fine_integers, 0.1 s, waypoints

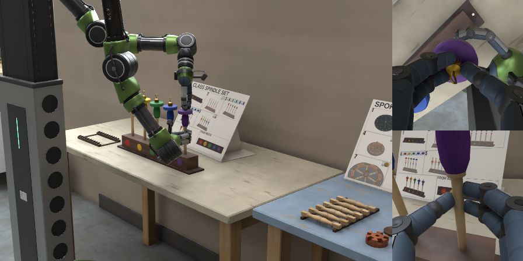R 378 -280 145, 97 24 0, 24 -97 0, 5, tips 0 -11 144, 12 12 146, -12 12 146. L 381 -285 261, 3 2 -100, -80 -60 -3, 7, tips 0 11 145, 12 -11 146, -12 -15 147. Base. Camera -1141 -1767 740, 70 66 -26, 68 -73 0
37757,-27953,14516,-20974,-2511,-20915,530,0,-1053,14434,1152,1207,14552,-1151,1167,14647,38112,-28486,26129,-27829,13884,-234,704,0,1148,14473,1152,-1078,14609,-1151,-1455,14673,0,0,0

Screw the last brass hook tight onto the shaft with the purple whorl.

37834,-27892,14527,-20967,-2518,-20913,0,0,1236,13235,1151,-784,13563,-1152,-933,13647,38109,-28506,26099,-23767,20234,-278,0,0,-72,13888,1151,-114,14220,-1152,88,14162,-24,-33,0
